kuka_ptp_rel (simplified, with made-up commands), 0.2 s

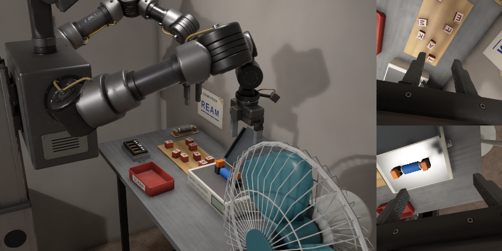R joints 120 31 -121 97 -72 23 153, 550 -272 244, 0 0 -100, 0 -100 0, 110. L joints 120 8 -127 86 -60 32 95, 577 126 235, -1 0 -100, 95 31 0, 46. Torso joints 738. Camera -129 -1255 816, 41 82 -40, 90 -44 0

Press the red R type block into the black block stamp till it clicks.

R: PTP_REL {A1 0.05, A2 0.10, A3 -0.02, A4 0.03, A5 -0.01, A6 0.02, A7 -0.07}
L: PTP_REL {A1 -2.33, A2 -2.58, A3 0.26, A4 -0.41, A5 1.47, A6 -2.32, A7 -14.79}
